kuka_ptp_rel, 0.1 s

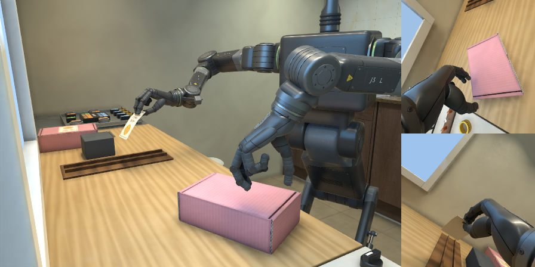R joints 100 106 -126 127 -42 -45 120, 423 -487 1027, 77 -22 -60, 58 -16 80, 0, tips 15 42 123, 23 53 124, 7 52 124, -10 43 56, -22 42 51. L joints 84 21 -75 55 93 -74 -36, 605 101 980, -7 16 -99, -38 91 17, 62, tips 15 -8 124, 24 -86 126, 6 -85 125, -10 -40 66, -21 -39 60. Torso joints 317. Base. Camera 1127 376 1223, -74 -62 -24, -64 77 -3

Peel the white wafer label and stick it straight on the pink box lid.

R: PTP_REL {A1 -2.50, A2 -3.75, A3 1.08, A4 1.61, A5 0.89, A6 -4.40, A7 -0.56}
R: GRIP(0.3)
L: PTP_REL {A1 0.04, A2 0.01, A3 0.00, A4 0.05, A5 0.00, A6 -0.02, A7 0.05}
L: GRIP(61.6)
